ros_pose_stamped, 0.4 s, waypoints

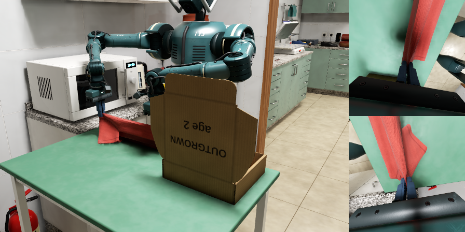R 410 -274 105, -5 -1 -100, 100 1 -5, 4. L 407 61 105, -5 1 -100, -100 0 5, 4. Base. Camera 1254 770 528, -76 -57 -32, -60 80 0
right_pose: {position: {x: 0.4099, y: -0.2741, z: 0.1053}, orientation: {x: -0.704, y: -0.710, z: 0.021, w: 0.014}}
right_gripper: {position: 0.0042}
left_pose: {position: {x: 0.4070, y: 0.0608, z: 0.1048}, orientation: {x: 0.706, y: -0.707, z: -0.020, w: 0.015}}
left_gripper: {position: 0.0042}
base: {forward: 0.0000, left: 0.0000, turn_left: 0.000}

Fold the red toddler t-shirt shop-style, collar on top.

right_pose: {position: {x: 0.3788, y: -0.2748, z: 0.1301}, orientation: {x: -0.703, y: -0.710, z: 0.035, w: 0.030}}
right_gripper: {position: 0.0026}
left_pose: {position: {x: 0.3757, y: 0.0602, z: 0.1300}, orientation: {x: 0.706, y: -0.707, z: -0.035, w: 0.029}}
left_gripper: {position: 0.0025}
base: {forward: -0.0002, left: 0.0002, turn_left: 0.000}
